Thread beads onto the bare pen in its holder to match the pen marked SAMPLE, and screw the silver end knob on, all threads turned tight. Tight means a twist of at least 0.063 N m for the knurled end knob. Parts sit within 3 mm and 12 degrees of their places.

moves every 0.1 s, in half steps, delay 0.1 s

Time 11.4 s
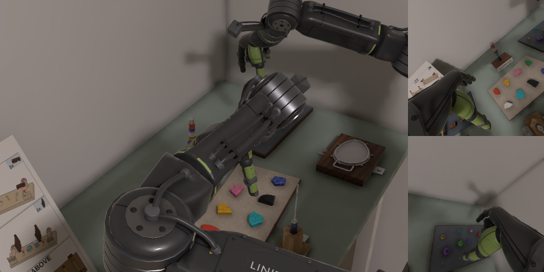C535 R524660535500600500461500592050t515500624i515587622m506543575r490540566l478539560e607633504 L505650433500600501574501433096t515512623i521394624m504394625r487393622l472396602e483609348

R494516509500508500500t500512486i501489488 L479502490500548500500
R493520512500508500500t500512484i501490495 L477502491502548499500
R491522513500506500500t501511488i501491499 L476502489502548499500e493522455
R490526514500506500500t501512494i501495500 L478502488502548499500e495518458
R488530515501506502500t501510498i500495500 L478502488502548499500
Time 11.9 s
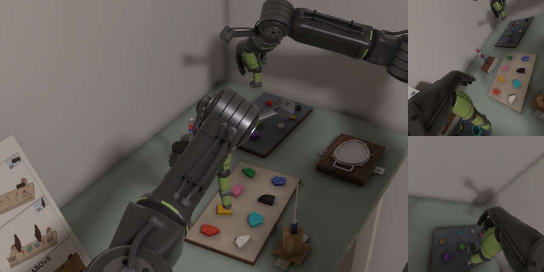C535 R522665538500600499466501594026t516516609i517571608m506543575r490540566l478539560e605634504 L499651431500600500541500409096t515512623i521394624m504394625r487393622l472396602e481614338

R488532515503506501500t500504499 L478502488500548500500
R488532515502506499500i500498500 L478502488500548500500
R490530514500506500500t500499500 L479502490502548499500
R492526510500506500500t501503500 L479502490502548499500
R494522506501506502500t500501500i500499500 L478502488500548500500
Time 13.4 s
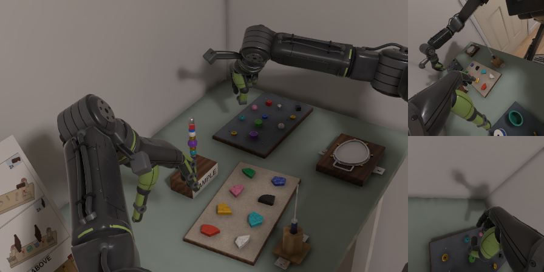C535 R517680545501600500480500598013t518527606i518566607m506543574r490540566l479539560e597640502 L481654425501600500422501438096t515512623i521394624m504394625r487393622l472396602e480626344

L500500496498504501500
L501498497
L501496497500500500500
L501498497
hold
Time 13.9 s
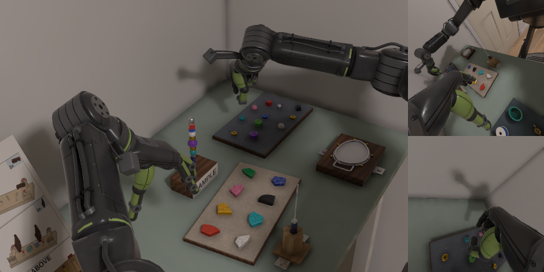C535 R517680545500600500480500598013t518527606i518566607m506543574r490540566l478539559e597640502 L480655424501600500418501443096t515512623i521394624m504394625r487393622l472396602e481626346

hold
hold
L502496496
L501496494
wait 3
R505506497500504500500
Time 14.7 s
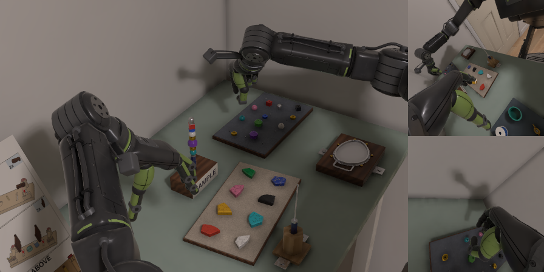C535 R517680545500600500480500598013t518527606i518566607m506543574r490540566l478539559e597640502 L480654424501600500418501443096t515512623i521394624m504394625r487393622l472396602e481626345

R511516495500510500500
R515530493500512500500
R515540493500512500500
R511534495500510500500e499510498
R505522497500510500500e496504498
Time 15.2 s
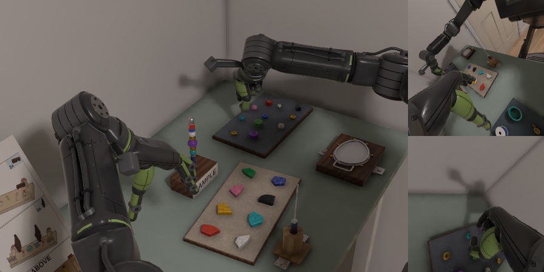C535 R520688544501600500489500599013t518527606i518566607m506543574r490540566l478539559e599643501 L480654424501600500418501443096t515512623i521394624m504394625r487393622l472396602e481626345

R501508497
R500502496500504500500
hold
hold
hold
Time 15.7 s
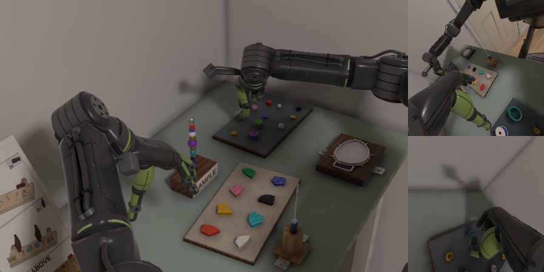C535 R520690544500600500494500600013t518527606i518566607m506543574r490540566l478539559e598644501 L480654424501600500418501443096t515512623i521394624m504394625r487393622l472396602e481626345

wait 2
R499506498
R499516498
R501522497
R501522497
R501516497
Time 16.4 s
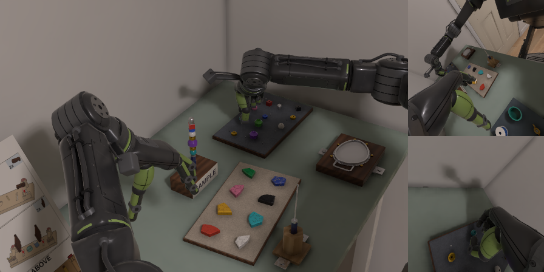C535 R520695544501600500493500600013t518527606i518566607m506543574r490540566l478539559e597645500 L480654424501600500418501443096t515512623i521394624m504394625r487393622l472396602e481626345

R501508497
R502504499
R502502499
hold
hold
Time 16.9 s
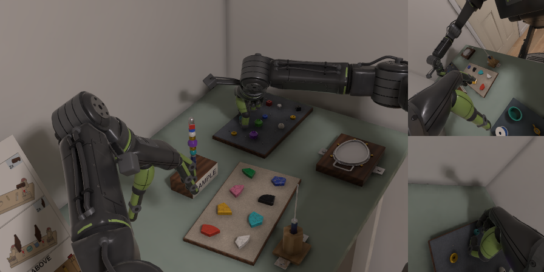C535 R520697544500600500493500600013t518527606i518566607m506543574r490540566l478539559e597646500 L480654424501600500418501443096t515512623i521394624m504394625r487393622l472396602e481626345

R501502497
R501506497
hold
Rt499500500i499501501
Ri499501502
Rt499501501
hold
R502498496i499502502
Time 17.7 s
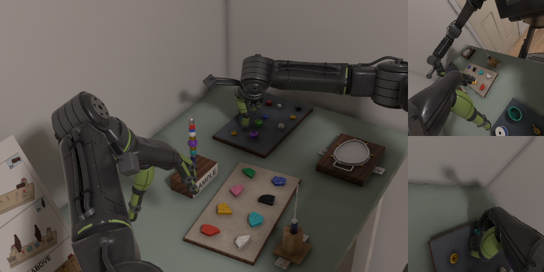C535 R520697544500600500494500600012t517527606i517566607m506543574r490540566l478539559e597647500 L480654424501600500418501443096t515512623i521394624m504394625r487393622l472396602e481626346

R502492496
R503492498
R506494498
hold
Ri500499499
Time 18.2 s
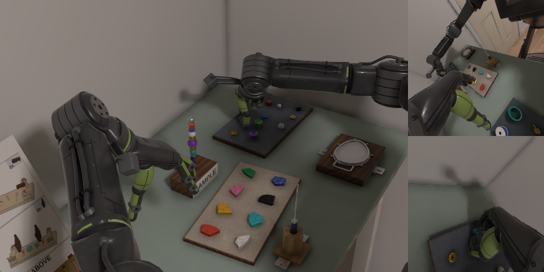C535 R521697544500600500494500600013t517528607i517568609m506543574r490540566l478539559e598646500 L480654424501600500418501443096t515512623i521394624m504394625r487393622l472396602e481626346

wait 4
R499496498
hold
hold
R502496499
hold
Rt501504500i501495500
hold
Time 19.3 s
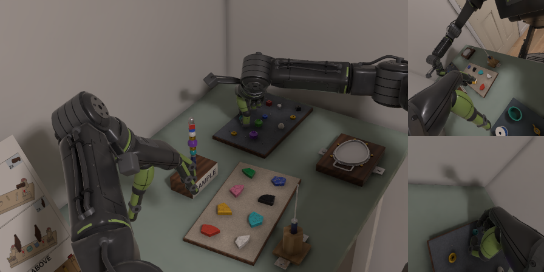C535 R520696544500600500493500600012t517528607i517567608m506543574r490540566l478539559e598646500 L480654424501600500418501443096t515512623i521394624m504394625r487393622l472396602e481626345

Ri501495500
Rt500502500i500495500
Ri500495500
Rt500499500i500495500
Rt500497499i501494499
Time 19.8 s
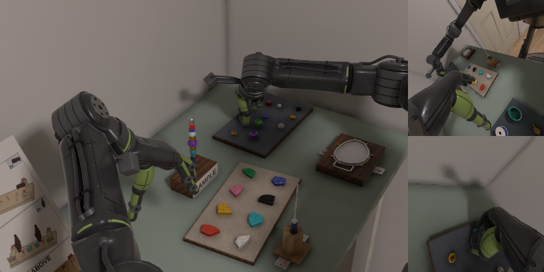C535 R520696544500600500493500600004t517532607i518560608m506543574r490540566l478539559e598646500 L480654424501600500418501443096t515512623i521394624m504394625r487393622l472396602e481626345

Rt500501499i500498499r500500499
Rt500504498i500499498m500500497r500500497l501500498
Rt500503499
Rt500503499i500497499m500500497r500500497l501500497
Rm500500497r500500497
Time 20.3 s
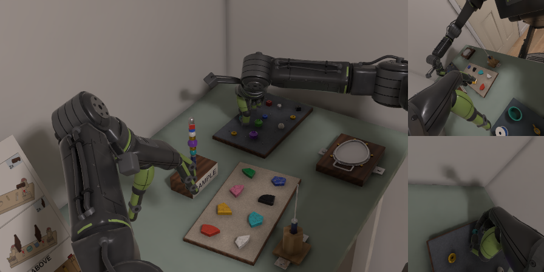C535 R520696544500600500494500600003t517533606i518558607m506543572r490540564l479539558e598646500 L480654424501600500418501443096t515512623i521394624m504394625r487393622l472396602e481626345

Rr500501498l500501498
R501494497m500500498r500501498
R501484497m500500498l500501499 L503502498
R501470494 L503508498
R504446483i501497498 L503514498
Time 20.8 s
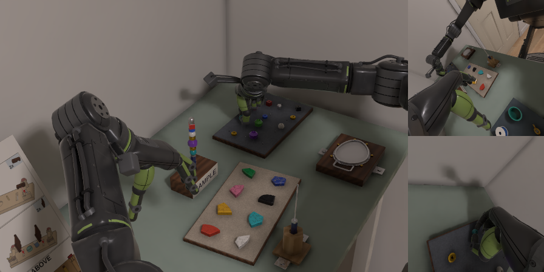C535 R520695544500600500494500600002t517533606i518558608m506543568r490541561l479540555e598645501 L480655424501600500418501443096t515512623i521394624m504394625r487393622l472396602e481627345

R507426467r500501499 L503516498
R510416446e513470509 L505516497
R512414433i500496498l500500499e510468508 L506518498
R514416425m500501499r499500499 L504520500
R515420424t501502499i501495498m500501498r499500498l500500498 L503518498
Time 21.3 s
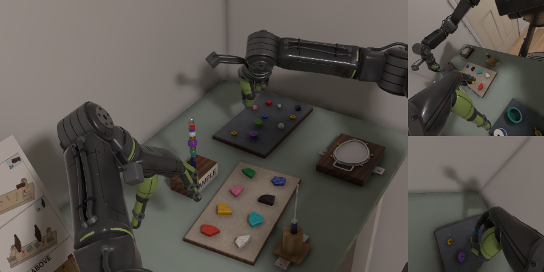C535 R522677534500600500494500600002t517533606i519557608m506543568r490542560l479540555e601639502 L481659424501600500418501443096t515512623i521394624m504394625r487393622l472396602e481629345

R514422422l500501498 L503514498
R514424418m500500498r500501498e487464501 L503510498
R514434410t500502498e487454501
R517444404e489436502
R517460397499498498500e492418498 L501498497e500498500
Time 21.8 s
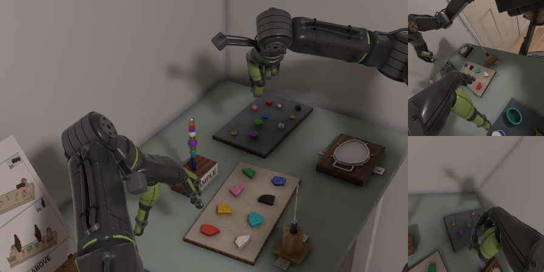C535 R525657512499600500494500600002t518533607i519557608m507544565r490542558l478541552e600631503 L482663425501600500418501443096t515512623i521394624m504394625r487393622l472396602e481631344

R519474393e488416493
R520488390e480424487
R519494388e469432482
R519500388e461436475
R520498390e455432467
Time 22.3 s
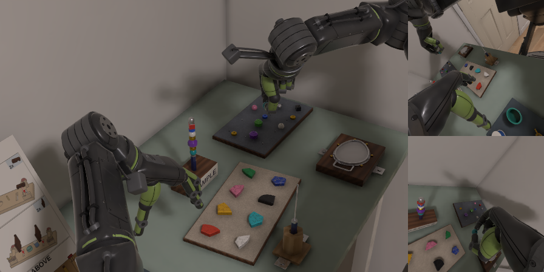C535 R530651484499600501493499600002t518533606i519557608m507544565r490542558l478541552e595611501 L482663425501600500418501443096t515512623i521394624m504394625r487393622l472396602e481630344

R520498390e449428457
R520498390e447420446
R519500388e447412432
R520500390e450410418
R520502397e456414409
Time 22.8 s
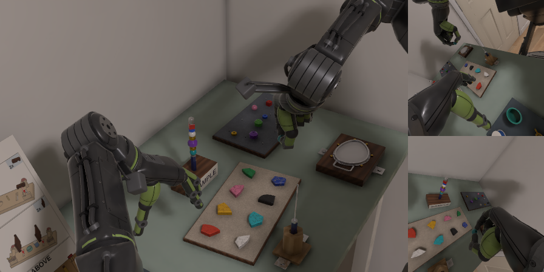C535 R534651455499600501493499600002t518533606i519557608m507544565r490542558l478541552e582590488 L481663425501600500418501443096t515512623i521394624m504394625r487393622l472396602e481630344

R517504408e467422407
R513506435498502497500e478448429
R507504462e489472457
R504500483
R503500493498500501500
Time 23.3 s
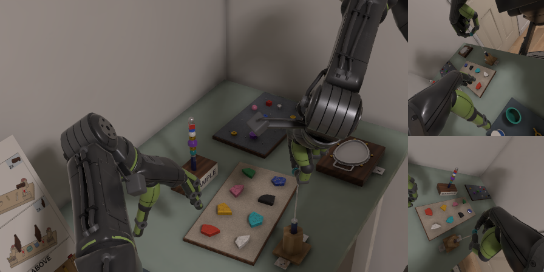C535 R538652435500600501494499600002t518533606i519557608m507544565r490542558l478541552e574573468 L481663424501600500418501443096t515512623i521394624m504394625r487393622l472396602e481631344

hold
R503498498
hold
hold
hold
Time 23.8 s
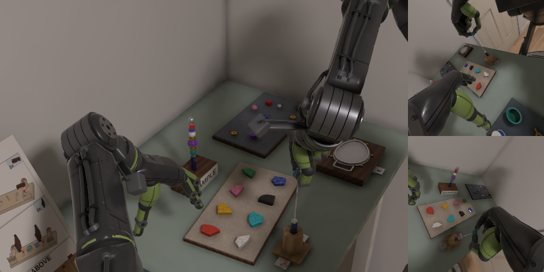C535 R538652434500600500494500600002t518533606i519557608m507544565r490542558l478541552e574572468 L481663424501600500418501443096t515512623i521394624m504394625r487393622l472396602e481631344

hold
hold
R504500502 L504498502
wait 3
R504504502
R505512504
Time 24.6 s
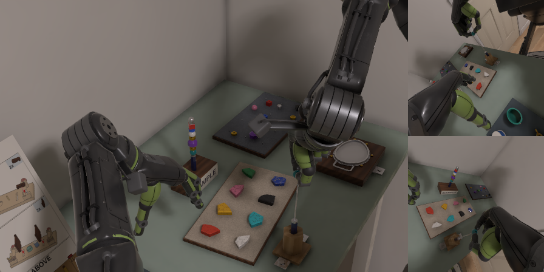C535 R538653434500600500494500600002t518533606i519557608m507544565r490542558l478541552e574573468 L482663425501600500418501443096t515512623i521394624m504394625r487393622l472396602e481631345

R505516504
R506518501
R504514500t498502499i500496498
R503510501
R503506501
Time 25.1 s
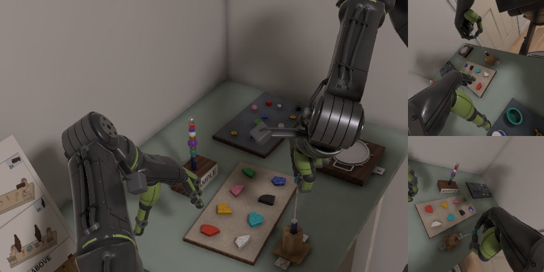C535 R539657435500600500494500600002t518533606i519557608m507544565r490542558l478541552e572574468 L482663425501600500418501443096t515512623i521394624m504394625r487393622l472396602e481631345

R502504499
R502502499
hold
hold
hold
R502506499
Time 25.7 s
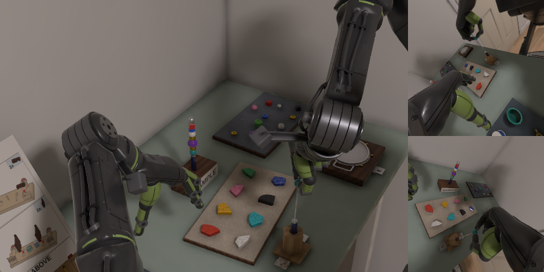C535 R539658435500600500494500600002t517533607i518557608m507544565r490542558l478541552e572575468 L482663425501600500418501443096t515512623i521394624m504394625r487393622l472396602e481631345

R502518499
R503534501
R502546499
R502552499
R502550499
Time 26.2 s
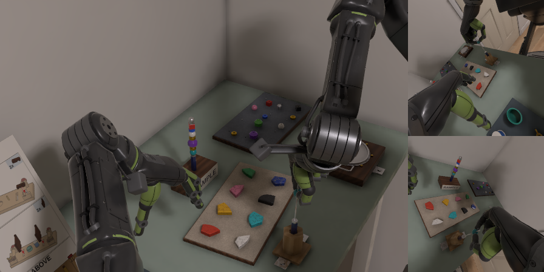C535 R539667435500600500494500600002t517533607i518557608m507544565r490542558l478541552e565580467 L482663425501600500418501443096t515512623i521394624m504394625r487393622l472396602e481631345

R503538501
R503524501
R502510499
hold
hold
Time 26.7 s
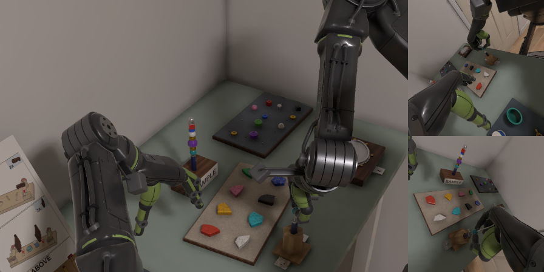C535 R539675435500600500493500600002t517533607i518557608m507544565r490542558l478541552e562584467 L482663425501600500418501443096t515512623i521394624m504394625r487393622l472396602e481631345

R503498501
Rt501501499i501497498
Rt500501499i500499499
Rt500499500i500501500
Rt499496500i499503500
Rt499494500i499505500
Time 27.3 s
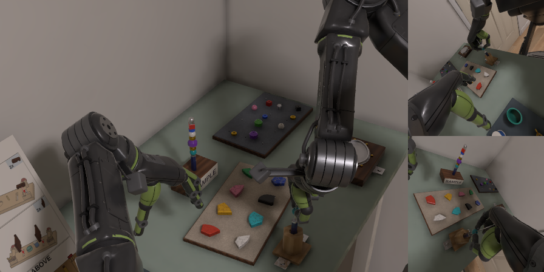C535 R539675435500600500493500600003t517533607i518558608m507544565r490542558l478541552e562584467 L482663425501600500418501443096t515512623i521394624m504394625r487393622l472396602e481631345

Rt500492500i499510499m500499504r500498503l500499502
Rt501497500i499507500m500500506r500498504l501498505
Rm500500506r500497504
R502496499m500500505r500498503l500500503
R502486499i500499500m500500504r500500502l500500502
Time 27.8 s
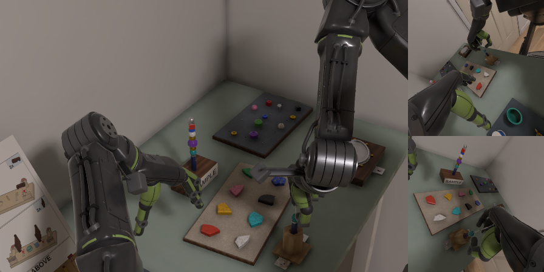C535 R539675435500600500493500600014t517527607i517567608m507544571r490540562l479539557e562583467 L482663425501600500418501443096t515512623i521394624m504394625r487393622l472396602e481631345

R502472499r500500502l500500502
R503448501
R503428501r500500502
R503422501
R500430507500502500500
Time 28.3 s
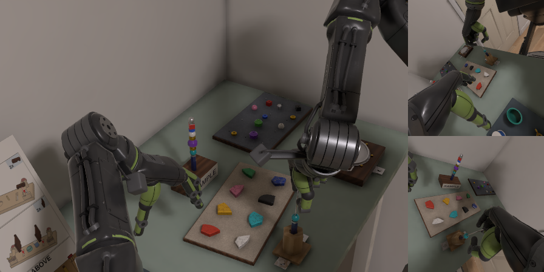C535 R539664435500600500494500600013t517527607i517566608m507544574r490539564l478539559e568578468 L482663425501600500418501443096t515512623i521394624m504394625r487393622l472396602e481631345

R494450528500504500500r500501501e541482519
R486470552500504500500
R480486577500504500500
R477496593500506500500l500500501
R474500600500506500500
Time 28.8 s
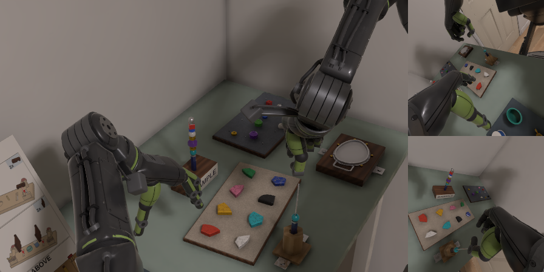C535 R535653448500600500497500600013t517527607i517566608m507544574r490540566l478539559e582577479 L482663425501600500418501443096t515512623i521394624m504394625r487393622l472396602e481631345

R474500600501506502500
R474498600501506502500e537522536
R474498600503506501500e531520530
R474502600503504501500e523524525
R473510598501504502500e517526523
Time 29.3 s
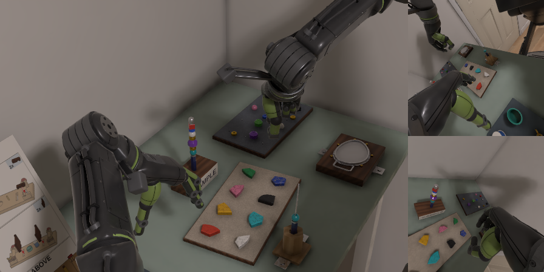C535 R529653474500600499502501600013t517527607i517566608m507544574r490540566l478539560e591582487 L482663425501600500418501443096t515512623i521394624m504394625r487393622l472396602e481630345

R473520595501506502500
R474530593501506502500
R475546587501506502500e493554526
R476556582501506502500e488562526
R479564578503506501500e485568524
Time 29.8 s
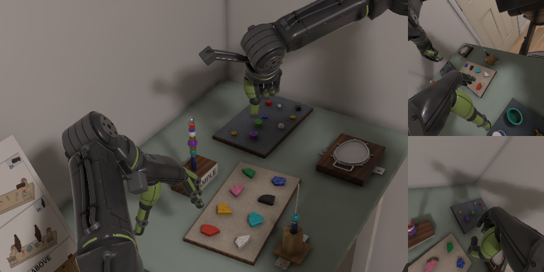C535 R522660500500600499507501600013t517527607i517566608m507544574r490540566l478539560e593592494 L482663425501600500418501443096t515512623i521394624m504394625r487393622l472396602e481631345

R478568573503506501500
R480574570501506502500
R480574565502504503500
R482570557502504503500
R484564546501506502500
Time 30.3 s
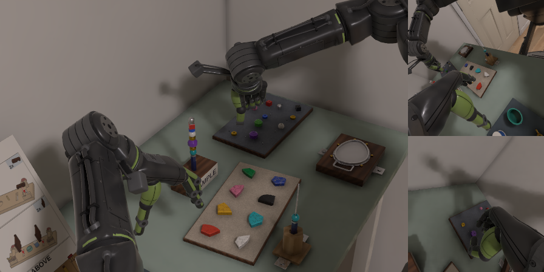C535 R517681522501600500513500599013t517527607i517566608m507544574r490540566l478539560e587610498 L482663425501600500418501443096t515512623i521394624m504394625r487393622l472396602e481630345

R488548526
R494530509501504502500
R497512499
R501504497
hold
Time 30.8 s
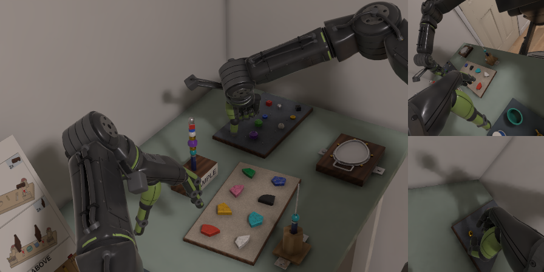C535 R515691528500600499517500599013t517527607i517566608m507544574r490540566l478539560e583615497 L482663425501600500418501443096t515512623i521394624m504394625r487393622l472396602e481630345

hold
hold
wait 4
R500496496e492494495
hold
hold
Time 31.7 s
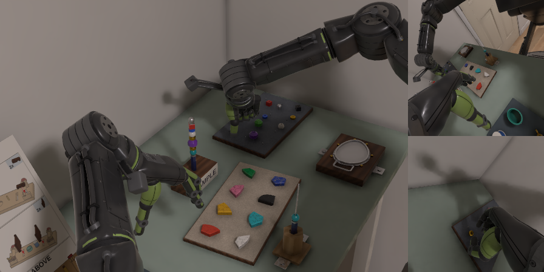C535 R515691528500600500517500599013t517527607i517566608m507544574r490540566l478539560e583614497 L482663425501600500418501443096t515512623i521394624m504394625r487393622l472396602e481630345

hold
R502504499
R500512500e496516500
R500516500e497524502 L501498497
R502516499e499524503
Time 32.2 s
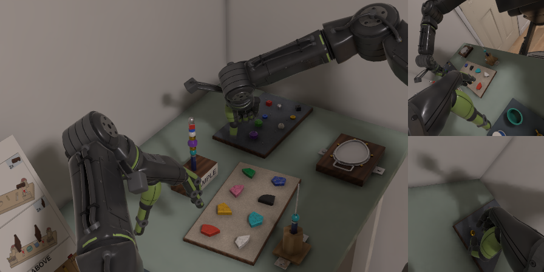C535 R515694528500600500516500599013t517527607i517566608m507544574r490540566l478539560e583617497 L482663425501600500418501443096t515512623i521394624m504394625r487393622l472396602e481630345

R502514499
R502508499
hold
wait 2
Rt500505500i501494500
hold
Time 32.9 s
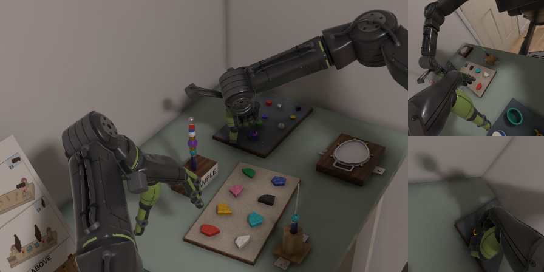C535 R515696528500600500516500599013t517527607i517566608m507544574r490540566l478539560e583619498 L482663425501600500418501443096t515512623i521394624m504394625r487393622l472396602e481630345

hold
Ri500494500
Rt500502500i500494500
Rt500498500i501494500
Rt500499499i500499499
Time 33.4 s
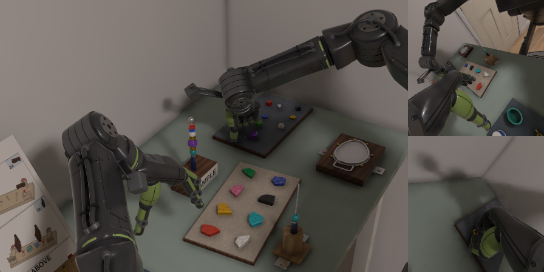C535 R515696528500600500516500599003t517532607i518557609m507544574r490540566l478539560e583619498 L482663425501600500418501443096t515512623i521394624m504394625r487393622l472396602e481630345

Rt501502498i501498498m500500499r500500499l501500499
Rt501505498i501498498m500500497r500500497l501500497
Ri501497498
Ri500496498m500500497r500500497
R502500499m500500497r500500497l500500498
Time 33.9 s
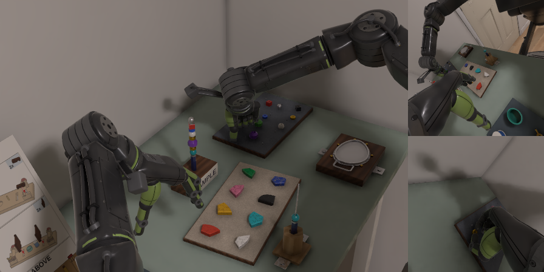C535 R515696528500600500516500599002t518533606i519557608m507544572r490540564l479540558e583619498 L482663425501600500418501443096t515512623i521394624m504394625r487393622l472396602e481630345

Rm500500497l500500498
Rm500500497r500500497l500500498
Rm500500497r500500497l500501498
R502492499
R502482499m500500497r500501498l500501498
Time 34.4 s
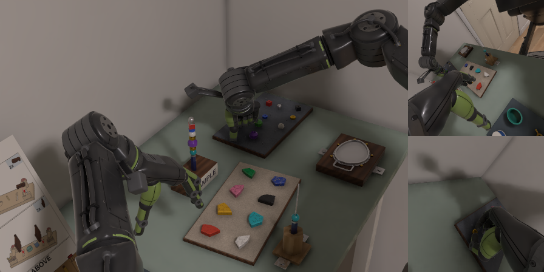C535 R515696528500600500516500599001t518534606i518557608m507544567r490540559l479540554e583619498 L482663425501600500418501443096t515512623i521394624m504394625r487393622l472396602e481630345

R504462491
R507438477500498500500
R512422459500494500500m500501500r500502499
R516418443500494500500e524454501
R519420433500494500500e519452497
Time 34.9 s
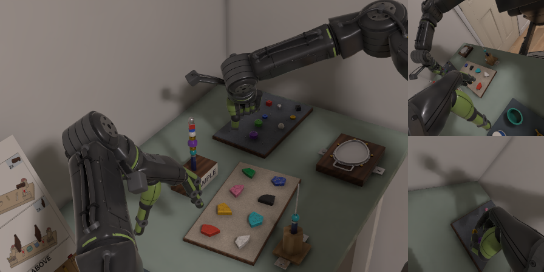C535 R516684524500600500515500599002t518534606i518557608m507544564r490541558l478541553e587613499 L482663425501600500418501443096t515512623i521394624m504394625r487393622l472396602e481630345

R520422428502494499500
R521424425499494498500
R521424422499494498500
R522430419499494498500
R525440413499494498500
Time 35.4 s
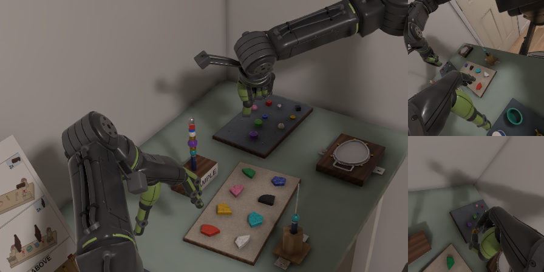C535 R521662503499600500509500600002t518534606i518557608m507545565r490542557l478541553e593600497 L482663425501600500418501443096t515512623i521394624m504394625r487393622l472396602e481630345

R525454406499494498500e492466484
R526466400e484462479
R527478397499496498500e479454471
R528490395499494498500e474454467
R529496393499494498500e470448457
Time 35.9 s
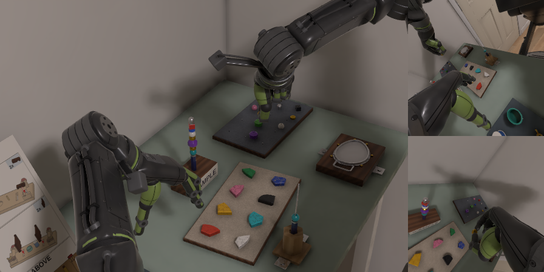C535 R528652477500600500504500600002t518534606i518557608m507545565r490542557l478541553e590589491 L482663425501600500418501443096t515512623i521394624m504394625r487393622l472396602e481630345

R529498396499494498500e465452453
R529500396499494498500e461452447
R528502395499494498500e459450436
R528502399500496500500e456462438
R526504407499496498500e457476447
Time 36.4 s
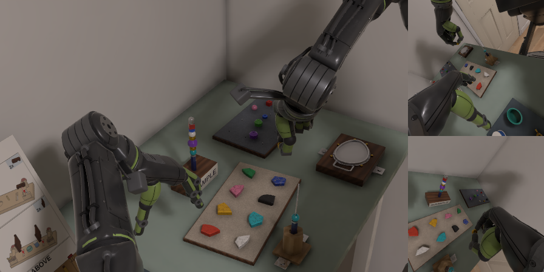C535 R535652449500600501498499600002t518534606i518557608m507545565r490542557l478541553e579576476 L482663425501600500418501443096t515512623i521394624m504394625r487393622l472396602e481631345

R520506428497494499500
R513506454497494499500
R510502475
R505500490t499502498
R502500496
